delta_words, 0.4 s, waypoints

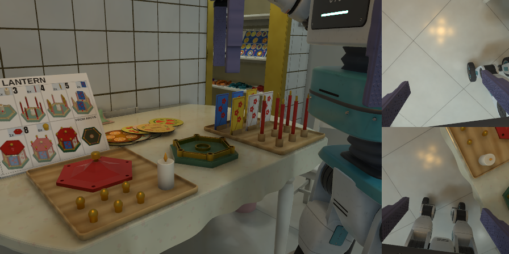R 66 45 598, 0 100 0, -8 0 100, 128. L 178 47 204, 0 100 0, -8 0 100, 128. Base. Camera 391, 0 28 96, 100 -1 0

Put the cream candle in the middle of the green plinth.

R right 2 up 1 tipaway 0 L right 2 up 1 tipaway 0 B512500491
